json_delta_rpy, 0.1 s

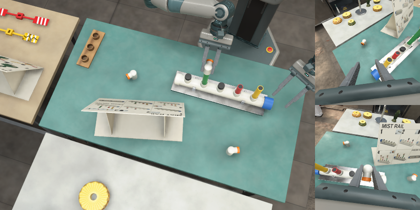R 642 -12 228, 59 14 -80, 23 -97 0, 33. L 603 316 212, 58 -20 -78, -33 -94 0, 59. Base. Camera 1235 141 1476, -26 -20 -94, -51 86 -4

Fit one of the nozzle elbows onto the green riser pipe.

{"right": {"grip": 0.00}}
